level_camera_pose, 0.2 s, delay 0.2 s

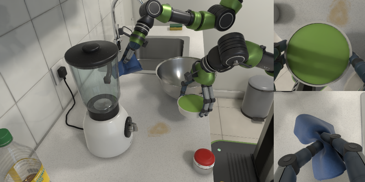R -81 446 855, -49 86 9, 11 -4 99, 0, tips 0 0 144, 12 10 150, -12 21 144. L 163 497 599, -25 96 -14, -50 0 87, 97, tips 0 57 146, 12 -58 147, -12 -56 147. Camera 784, -4 58 81, 100 7 0
R480611464451586509511496599000t500500500i500500500m500500500 L541624400475596486450500587097t500500500i500500500m500500500

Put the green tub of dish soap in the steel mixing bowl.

R500596461456590502512504599000t500524484i500469484m500493498 L541624400475596486450500587082t500471499i500529500m500527500
